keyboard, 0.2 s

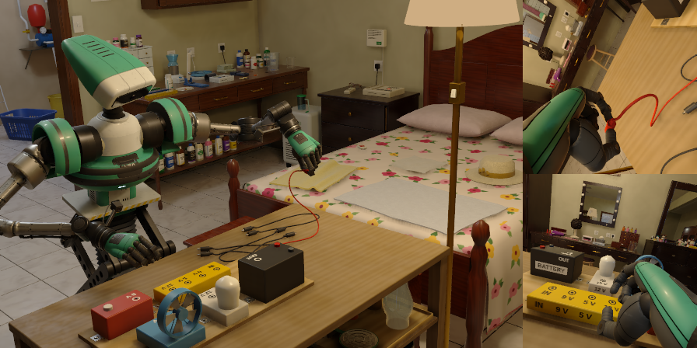R -308 721 1527, 70 72 -2, 52 -52 -68, 12, tips 17 28 106, 18 66 108, 6 43 74, -10 40 66, -21 39 60. L 125 626 1927, 27 95 12, -46 2 89, 2, tips 17 -35 106, 22 -58 108, 6 -45 63, -10 -43 55, -22 -42 50. Camera 815, -1 31 95, 100 5 0

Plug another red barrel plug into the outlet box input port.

R> a1 L> a28 f7 s35 k3 j6 x2 thumb 0 3 2 index -1 -4 3
